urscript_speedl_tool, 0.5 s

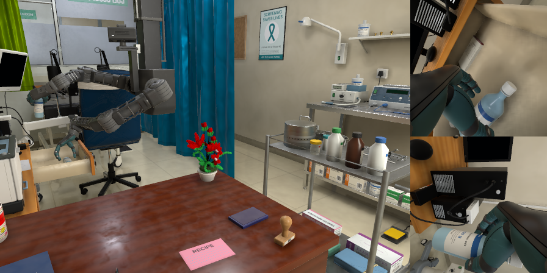R -988 241 1660, -54 59 60, -74 0 -67, 40, tips 15 12 124, 21 68 126, 4 66 125, -12 61 121. L -840 565 1625, 23 92 -32, 84 -3 54, 69, tips 15 -4 125, 21 -88 126, 4 -86 125, -13 -88 121. Base. Camera 618, 0 26 97, 100 0 0

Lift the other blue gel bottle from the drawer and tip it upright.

speedl(in_tool([0.000, 0.000, 0.000, 0.00, 0.00, 0.00]), a=5) # right
rq_move(188) # right
set_thumb([0.000, 0.000, 0.000]) # right
set_index([0.000, 0.000, 0.000]) # right
set_middle([0.000, 0.000, 0.000]) # right
set_ring([0.000, 0.000, 0.000]) # right
speedl(in_tool([0.016, -0.002, 0.050, 0.00, 0.00, 0.00]), a=5) # left
rq_move(100) # left
set_thumb([0.000, -0.005, 0.000]) # left
set_index([0.000, 0.011, 0.000]) # left
set_middle([0.000, 0.018, 0.000]) # left
set_ring([0.000, 0.019, 0.001]) # left
set_base([0.000, 0.000, 0.000])
